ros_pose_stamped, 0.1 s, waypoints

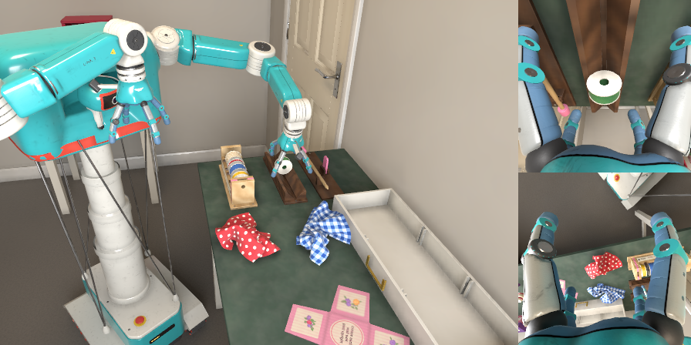R 355 -3 334, 0 0 -100, 0 100 0, 126, tips 0 -73 123, 72 0 123, 0 72 123, -72 0 123. L 432 461 92, -23 14 -96, 20 -96 -18, 126, tips 0 88 115, 88 0 115, 0 -58 123, -58 0 123. Base. Camera 1126 -378 739, -59 60 -54, 70 71 2
right_pose: {position: {x: 0.3547, y: -0.0032, z: 0.3342}, orientation: {x: 0.000, y: -1.000, z: 0.000, w: 0.001}}
right_gripper: {position: 0.1261}
right_thumb: {thumb_x: 0.0000, thumb_y: -0.0726, thumb_z: 0.1232}
right_index: {index_x: 0.0724, index_y: 0.0000, index_z: 0.1233}
right_middle: {middle_x: 0.0000, middle_y: 0.0724, middle_z: 0.1233}
right_ring: {ring_x: -0.0724, ring_y: 0.0000, ring_z: 0.1233}
left_pose: {position: {x: 0.4318, y: 0.4607, z: 0.0919}, orientation: {x: -0.985, y: -0.112, z: 0.107, w: 0.082}}
left_gripper: {position: 0.1261}
left_thumb: {thumb_x: 0.0000, thumb_y: 0.0880, thumb_z: 0.1146}
left_index: {index_x: 0.0877, index_y: 0.0000, index_z: 0.1147}
left_middle: {middle_x: 0.0000, middle_y: -0.0580, middle_z: 0.1232}
left_ring: {ring_x: -0.0577, ring_y: 0.0000, ring_z: 0.1232}
base: {forward: 0.0000, left: 0.0000, turn_left: 0.000}

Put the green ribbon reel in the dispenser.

right_pose: {position: {x: 0.3552, y: -0.0036, z: 0.3345}, orientation: {x: 0.000, y: -1.000, z: 0.000, w: 0.000}}
left_pose: {position: {x: 0.4332, y: 0.4601, z: 0.0508}, orientation: {x: -0.984, y: -0.115, z: 0.105, w: 0.082}}
left_thumb: {thumb_x: 0.0000, thumb_y: 0.0877, thumb_z: 0.1151}
left_index: {index_x: 0.0874, index_y: 0.0000, index_z: 0.1145}
left_middle: {middle_x: 0.0000, middle_y: -0.0576, middle_z: 0.1233}
left_ring: {ring_x: -0.0584, ring_y: 0.0000, ring_z: 0.1229}
base: {forward: -0.0002, left: 0.0000, turn_left: 0.000}
